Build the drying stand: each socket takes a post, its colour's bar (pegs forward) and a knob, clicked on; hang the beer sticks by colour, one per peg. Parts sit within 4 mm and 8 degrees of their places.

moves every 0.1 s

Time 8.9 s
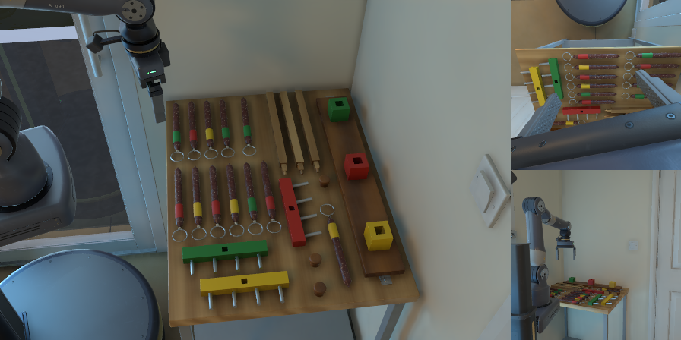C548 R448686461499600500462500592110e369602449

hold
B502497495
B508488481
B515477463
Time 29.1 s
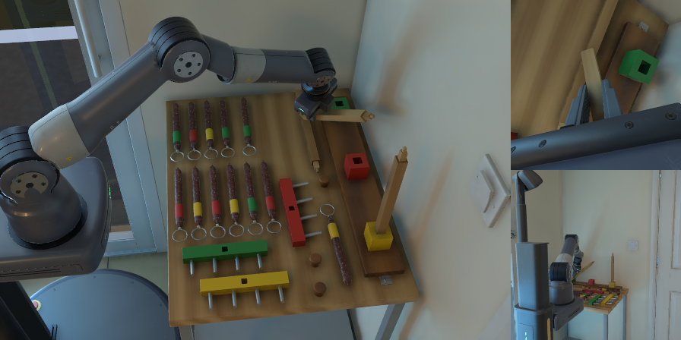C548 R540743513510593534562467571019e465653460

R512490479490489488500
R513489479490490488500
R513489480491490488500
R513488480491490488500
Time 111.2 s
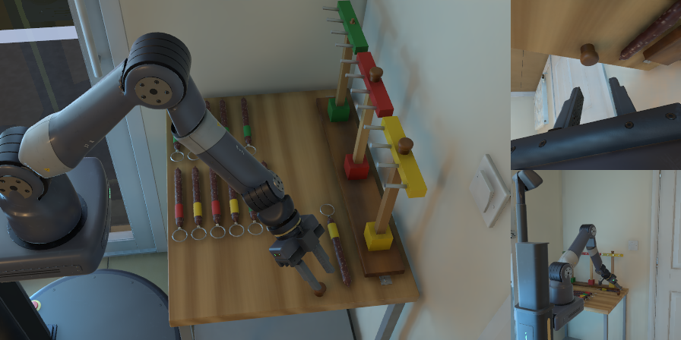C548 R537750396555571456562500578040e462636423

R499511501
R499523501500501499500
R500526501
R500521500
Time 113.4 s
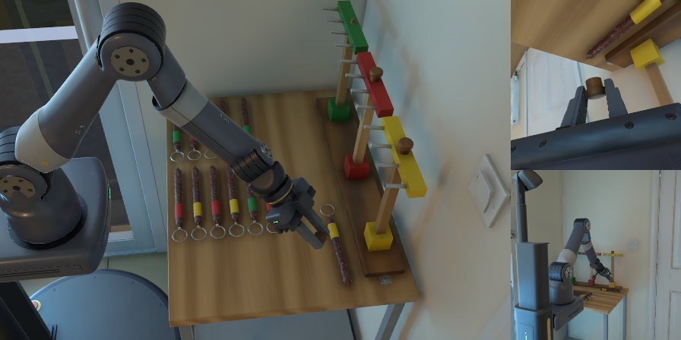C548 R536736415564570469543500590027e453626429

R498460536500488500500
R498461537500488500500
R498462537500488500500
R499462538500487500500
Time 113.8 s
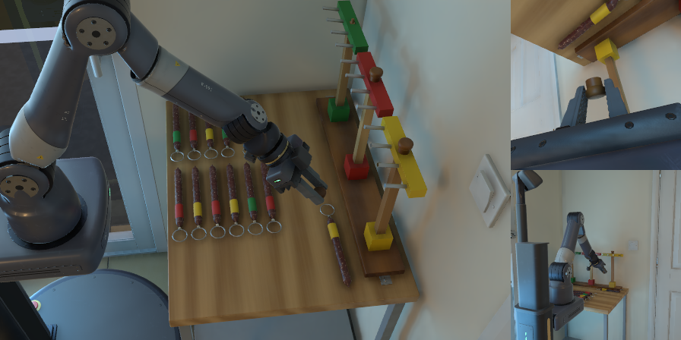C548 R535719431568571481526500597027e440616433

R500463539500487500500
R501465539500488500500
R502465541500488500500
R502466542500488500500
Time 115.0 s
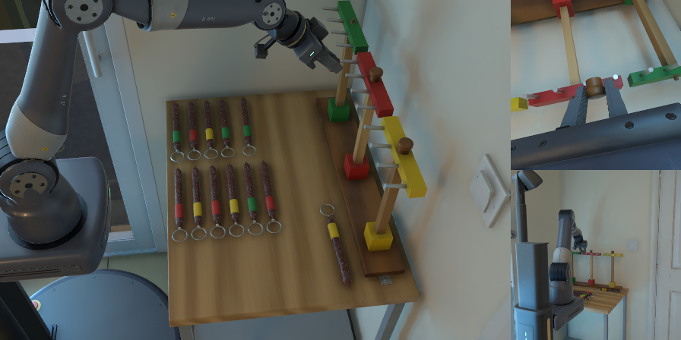C548 R544682490567571520471500596027e431613443

R514483548501488499500
R515486547500488499500
R515487548500488500500
R516489549501489500500
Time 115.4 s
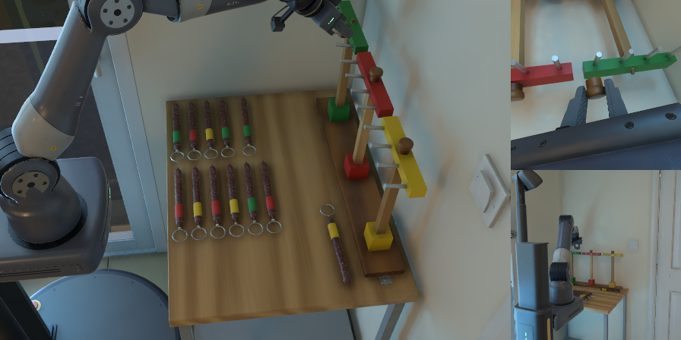C548 R551676512562571532454500589027e440621451

R517491548501491499500
R517495546
R516500541
R511508527
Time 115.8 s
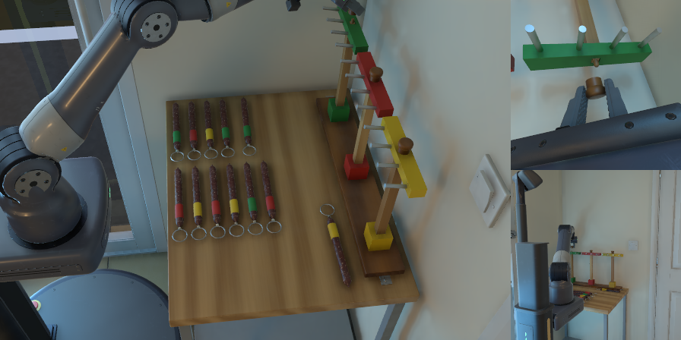C548 R559676532560571536449500586027e451636463

R505513512
R501507503
R499502500
R499499499500499500500
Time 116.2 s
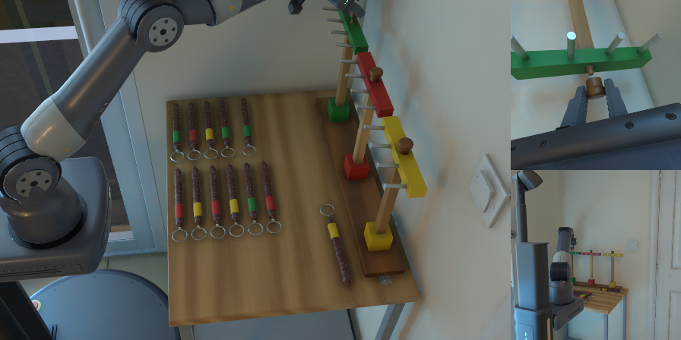C548 R560679534561571536449500586027e453640466

hold
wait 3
R499498498
R499498497
hold
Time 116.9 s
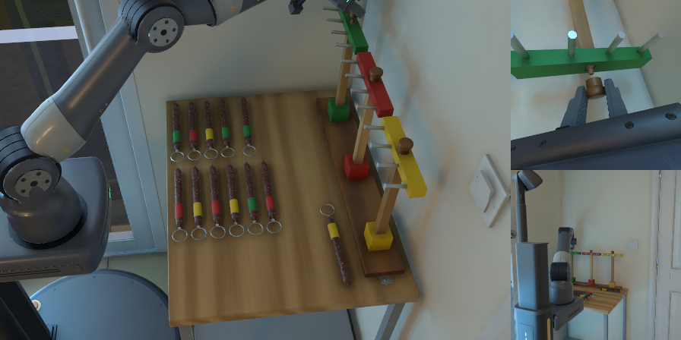C548 R560679533560571537448500586027e453640465

hold
hold
hold
R497501498500500500490
R496504498500500500490
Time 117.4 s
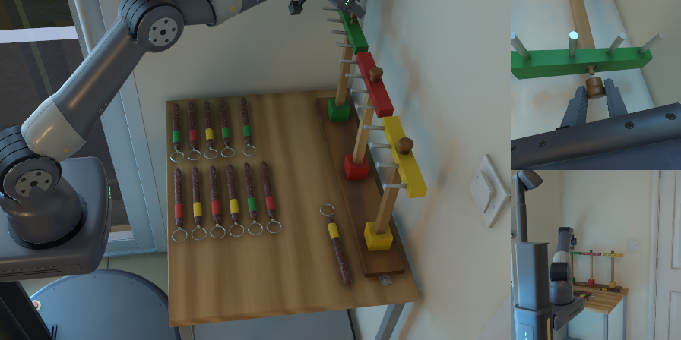C548 R560680533560571536448500586027e453639465

R498504499500500500490
R501505500
R500504499
R499503498
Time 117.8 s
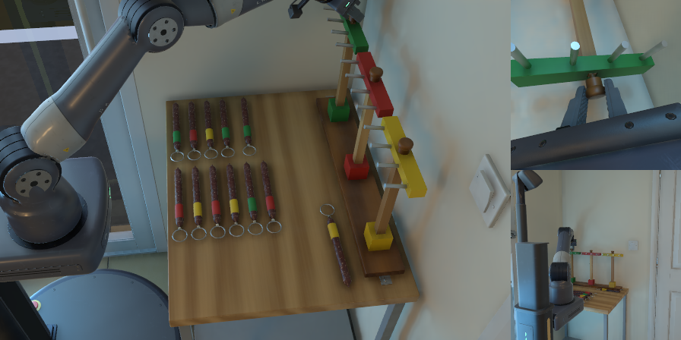C548 R560682533560571536448500586026e453640465

hold
hold
hold
R499501499
R498504499
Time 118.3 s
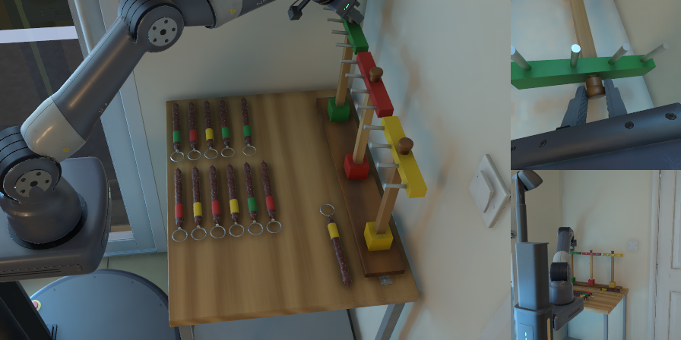C548 R560683533560571536448500586026e453640465

R498506499
R499507498
R499509498
R499511498
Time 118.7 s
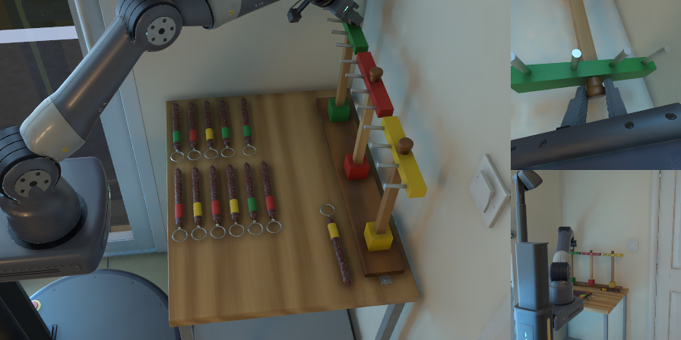C548 R560684533561570537448500586026e453639465

R499512499
R500511499
R500505499
R500500499
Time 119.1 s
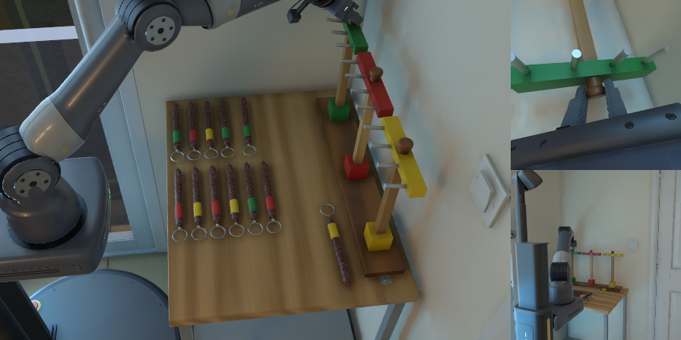C548 R559684533561570537448500586026e453639465

R499496499
R499494499
hold
hold
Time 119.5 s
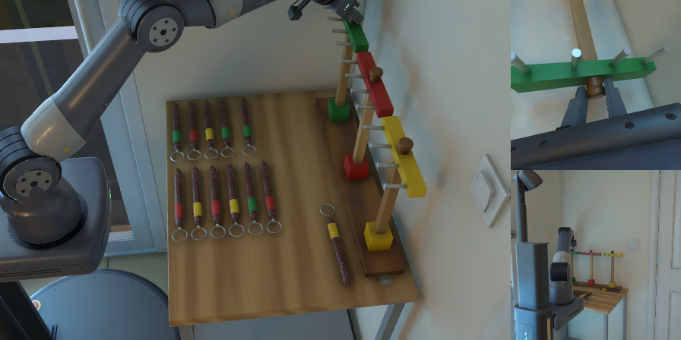C548 R560683533560571536448500586026e453640466

hold
R500498498500500501500
R501499498500500502500
R500501498
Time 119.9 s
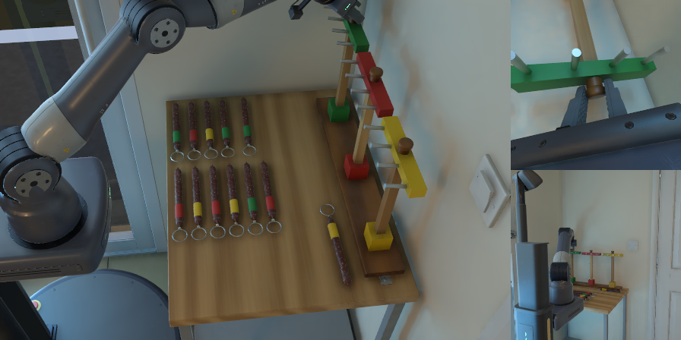C548 R560683533559572536448499586026e454641466

R498501498
R497500498
R497498498500500499514
hold
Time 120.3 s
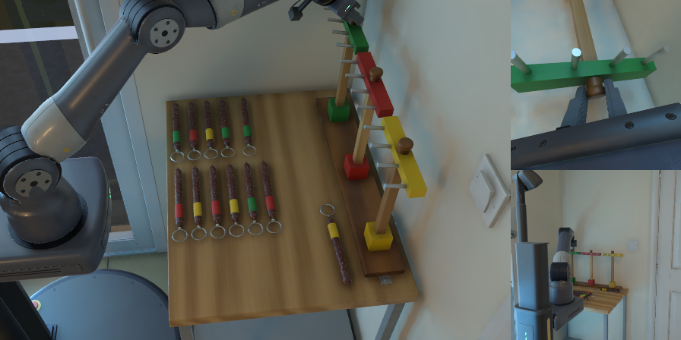C548 R560684533559572536448500586026e454640465

hold
hold
hold
hold
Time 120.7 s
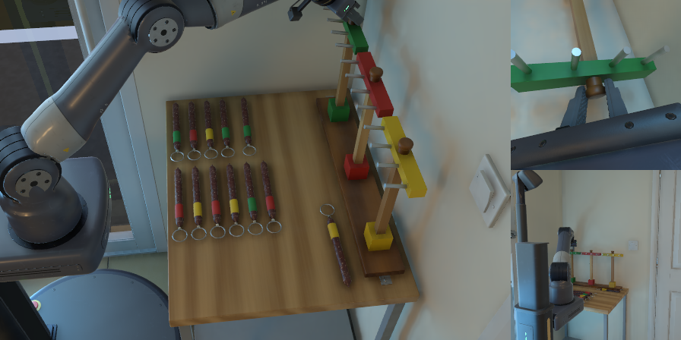C548 R560683533560572536448500586031e453640465

hold
R499500499
hold
hold
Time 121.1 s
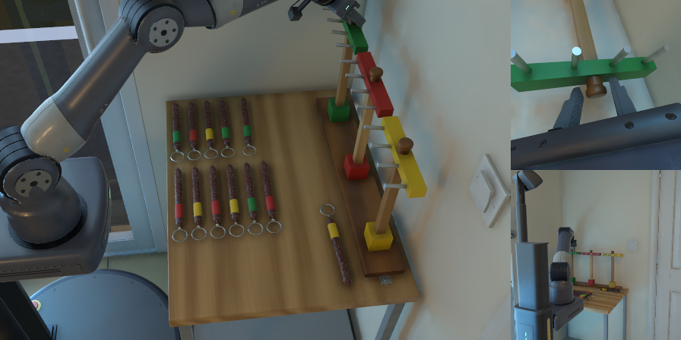C548 R560684533559572536448500586040e454640465

hold
R488488492498499501500
R478478484495497503489
R471477478491494505500
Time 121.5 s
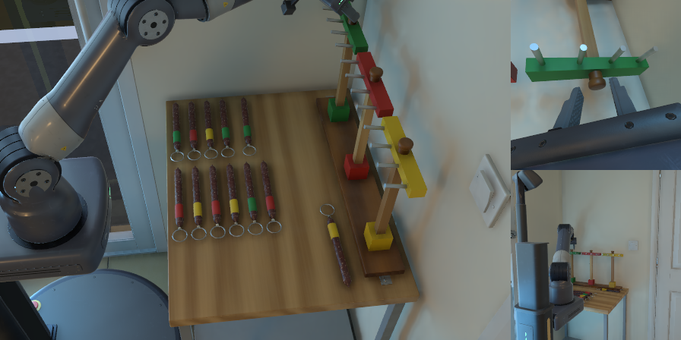C548 R553678529556575534445503584040e450635463

R470486473487492506500
R470497469485491507500
R471506465485491507500
R473513464485491507500
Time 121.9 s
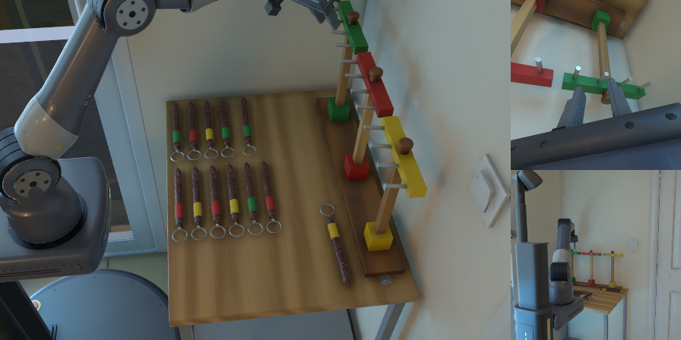C548 R541678515544586524434514574029e443626458

R474517464485491508500
R475519464484491508500
R477520465485491507500
R478522464485491507500
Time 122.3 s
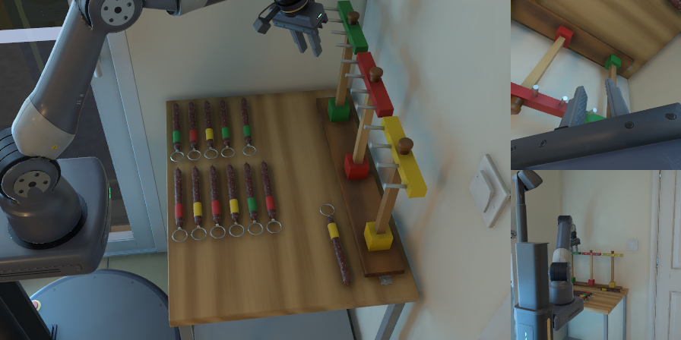C548 R530686500532594508422521559029e439621453

R480522464485491507500
R481523464485491507500
R484523465485491507500
R486525464485491507500
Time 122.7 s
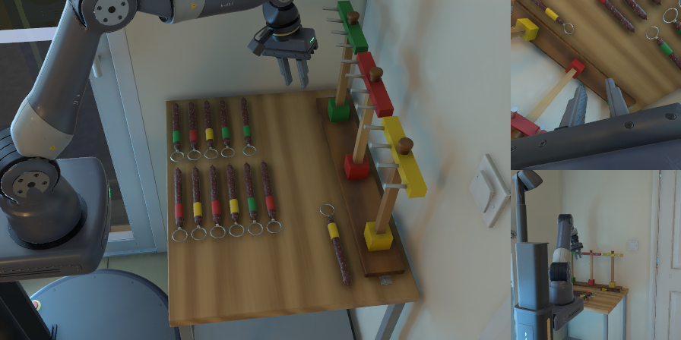C548 R523697485522597490413524543029e438619451

R488526464485492507500
R491526464485492507500
R495526465485491507500
R499527466485491507500
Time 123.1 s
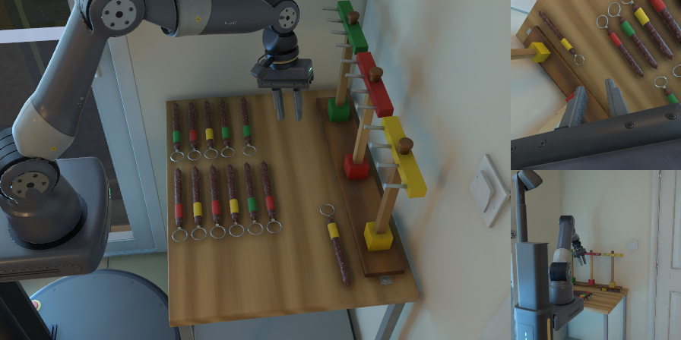C548 R520709470514595471406521525029e441621451

R503528466485491507500
R507528467485491507500
R511528469485491506500
R515527471486491506500
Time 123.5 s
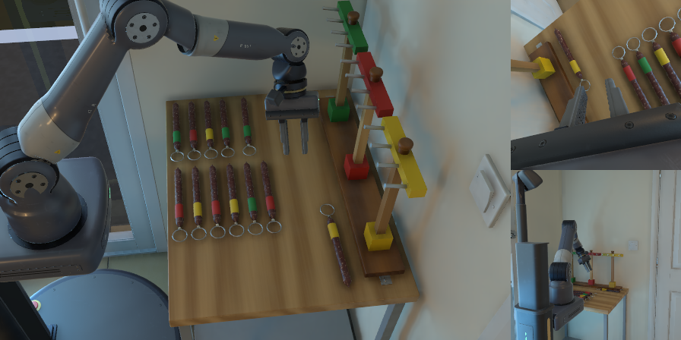C548 R524722456509587452401515507029e449628453

R517527472485491507500
R520526474485491506500
R522526475486491506500
R524526476487492506500
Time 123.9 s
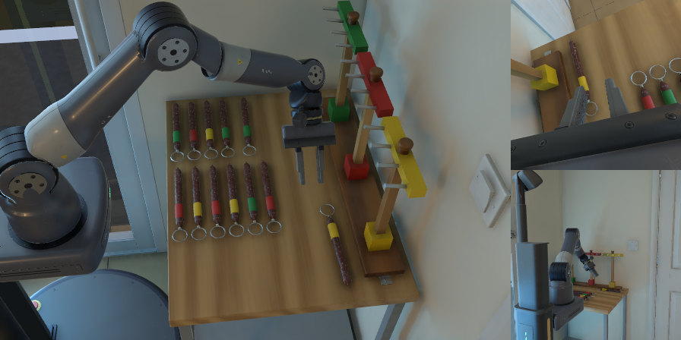C548 R533733445508576436400504492029e461642455

R526528477489493505500
R528531478493496502500
R527532480
R518529487
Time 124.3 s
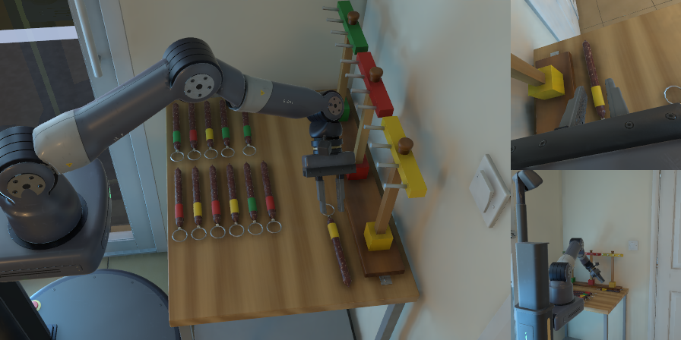C548 R545747436509570430401499487029e471660454

R508523493
R502513497
hold
hold
hold
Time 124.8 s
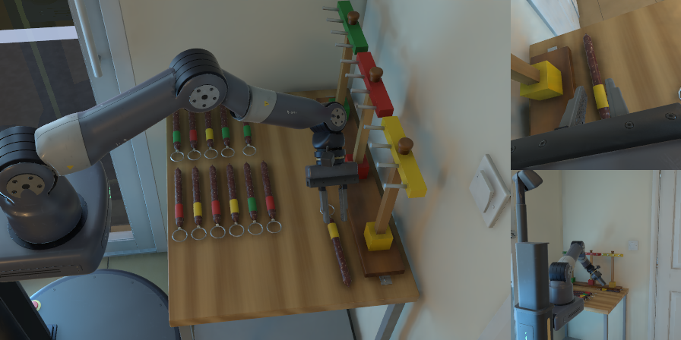C548 R546752435509571430401500487029e473665453

hold
hold
R500500500
hold
R499499500
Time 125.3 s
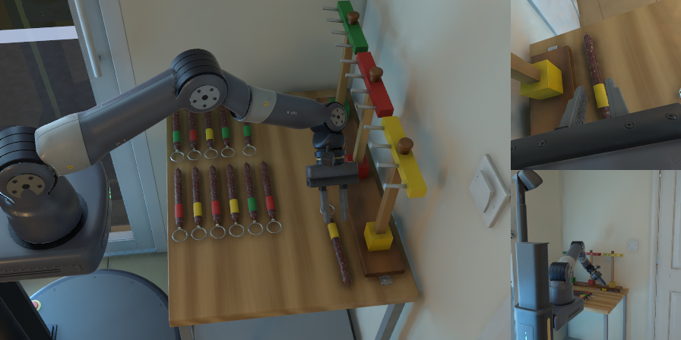C548 R546753435509571430401500487029e473665453

hold
hold
R499510499
R500520499500499500500
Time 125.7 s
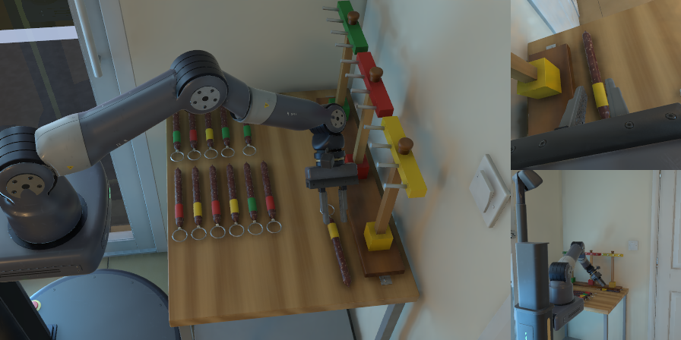C548 R546755435509571430401500487029e474666453

R500522499
R499518499
R499513499
R500508500
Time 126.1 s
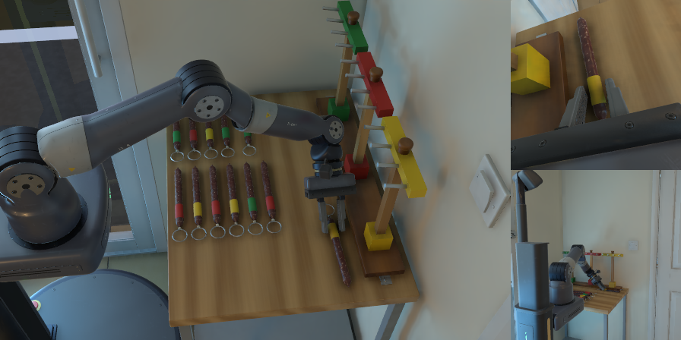C548 R546763435510570430401500486029e475672454

R500504500
R499501499
R499499499
R499499499500500500486
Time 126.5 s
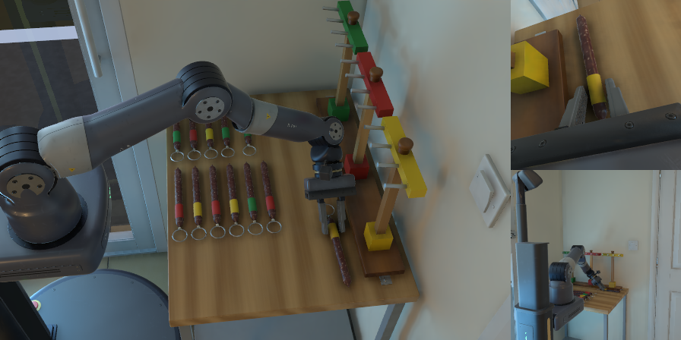C548 R546764435510571430401500486029e475673454

hold
hold
hold
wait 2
R498487499503503498500
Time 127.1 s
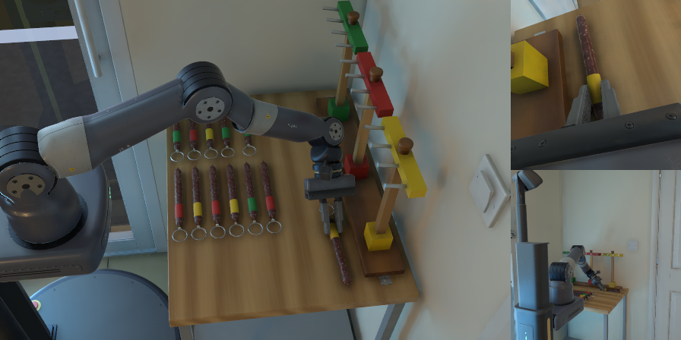C548 R546764435510570430401500486017e475673454

R497477499506505496500
R494476498509508493500
R491481497511510492500
R490482496512511491500
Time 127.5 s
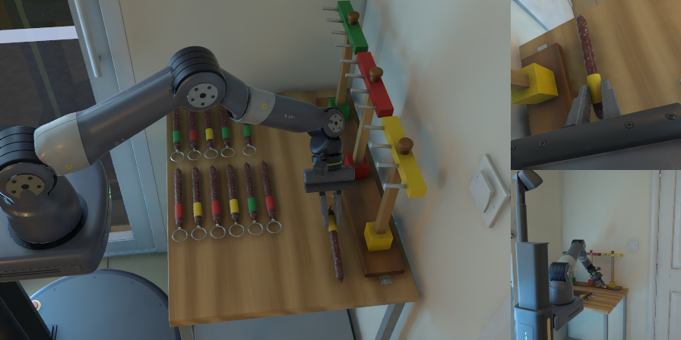C548 R544755435509578438401510498017e472661450

R489483495512511491500
R488484495512511491500
R488484495512511491500
R489484495512510491500
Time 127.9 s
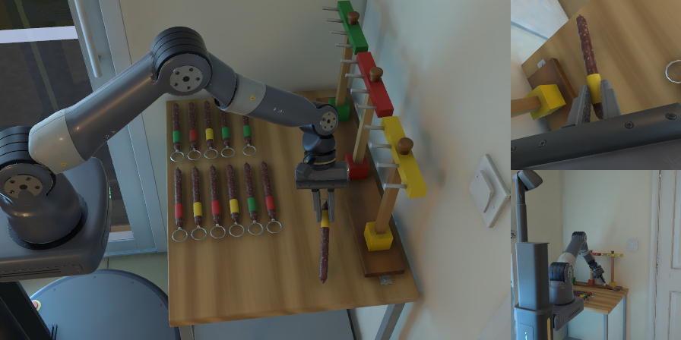C548 R539748433512586451404523517017e467646445

R490484494512510491500
R490483494512511491500
R490482494512511491500
R491482494512510492500
